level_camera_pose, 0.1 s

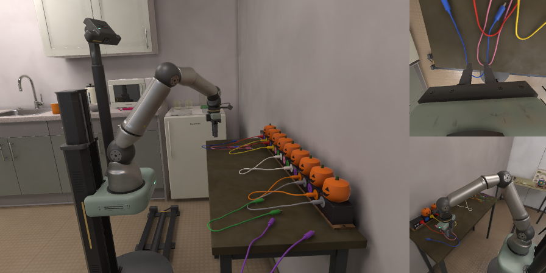R 40 344 1309, 0 100 0, 20 0 -98, 25. Base. Camera 418, -1 26 97, 100 5 0
R510586577500600500520500402025 B500500500

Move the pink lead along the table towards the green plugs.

R510587577500600500520500402025
